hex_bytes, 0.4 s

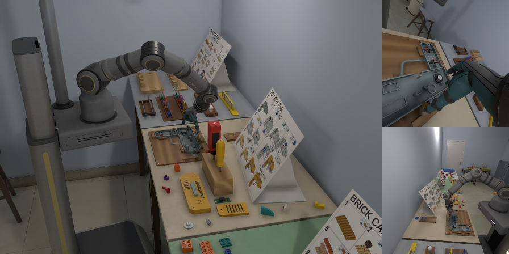R -9 839 1609, 0 100 0, -67 0 74, 60, tips 13 -11 103, 13 87 105, 6 37 63. Base. Camera 901, 0 46 89, 100 1 0

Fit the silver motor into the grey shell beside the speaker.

83373180C7E64AAAB18CB7FF8DA81180473181E800800800800800800
